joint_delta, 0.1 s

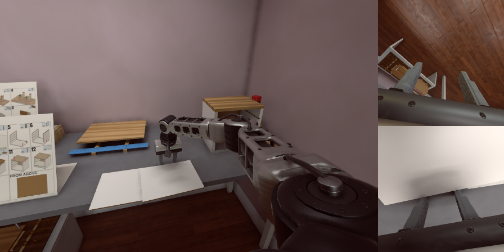R joints 72 56 -81 58 79 -69 37, 545 -486 777, 19 -8 -98, 55 83 3, 50. L joints 101 50 -98 35 96 -88 -15, 556 533 957, 16 -1 -99, -1 100 -1, 70. Torso joints 337. Base. Head -52 25. Camera 97 -72 1242, 56 -71 -43, -79 -62 0

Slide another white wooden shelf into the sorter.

R511503509499506487490483 B500500500
